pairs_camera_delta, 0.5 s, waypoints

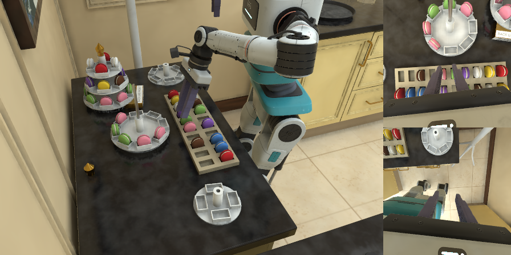R 101 -492 1304, 1 77 64, -10 -63 77, 50. L -31 -55 1035, -29 81 51, -38 -59 71, 31. Base. Camera 707, -1 -77 -64

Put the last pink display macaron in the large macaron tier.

R: position x=+0 y=+0 z=+0 rotation rx=+0.1 ry=-0.1 rz=+0.1 | L: position x=+27 y=+20 z=+2 rotation rx=+0.1 ry=+4.1 rz=+2.2 | base forward=+0 left=+0 turn_left=+0.0
